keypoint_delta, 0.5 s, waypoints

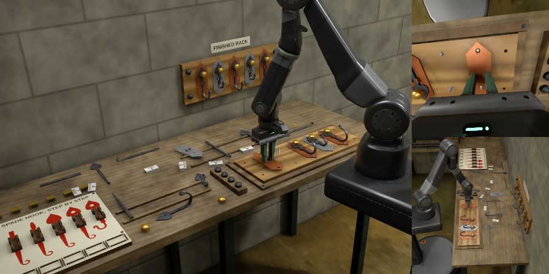R 180 728 1327, 0 100 0, -85 0 -53, 20. Base. Camera 1572, -2 43 90, 100 5 0

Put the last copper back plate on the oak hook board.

R500506500483501490517501511
